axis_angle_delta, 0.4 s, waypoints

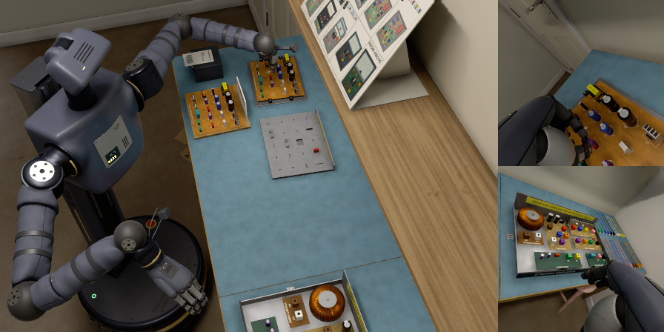R 544 -277 224, 0 0 -100, 100 0 0, 96, tips 15 -12 123, 21 106 124, 4 106 125, -13 107 122, -28 104 102. L 264 707 86, -1 1 -100, 38 -92 -2, 0, tips 15 -38 124, 17 -59 125, 7 -45 63, -10 -43 56, -22 -41 51. Base. Camera 1069 -729 1486, -35 53 -77, 87 50 -6

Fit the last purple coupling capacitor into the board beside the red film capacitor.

right position: 0.0 0.0 0.0
left position: -4.1 3.9 -2.0; rotation: 0.44 0.15 0.89 0.8; thumb: 0.3 -1.6 -0.6; index: 0.2 1.5 -0.6; middle: 0.0 0.0 0.0; ring: 0.0 0.0 0.0; little: 0.1 0.1 0.1
base: 0.0 0.0 0.0
